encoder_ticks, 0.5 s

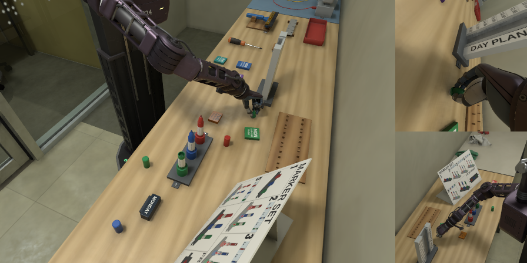R joints 69 -2 -118 67 38 -19 14, 496 176 28, 44 0 -90, 2 100 1, 11, tips 13 26 105, 20 50 106, 6 50 106, -8 34 56, -18 33 50. Torso joints 731. Base. Camera 872 -503 695, -49 48 -73, 68 73 2
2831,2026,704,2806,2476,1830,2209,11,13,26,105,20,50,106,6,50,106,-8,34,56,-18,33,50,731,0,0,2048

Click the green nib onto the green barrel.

2889,2191,763,3006,2482,1756,2184,0,14,40,101,19,42,103,5,45,103,-8,34,51,-17,33,47,732,0,0,2048
